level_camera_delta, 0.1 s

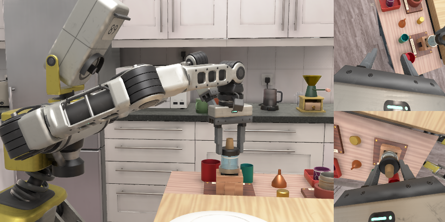R 170 264 1062, 0 100 0, -95 0 -31, 53. L 190 212 1300, 43 86 -29, -56 0 -83, 66. Base. Camera 397, 0 15 99, 100 1 0

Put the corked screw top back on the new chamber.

R500501500500557500490 L500500500 B500500500
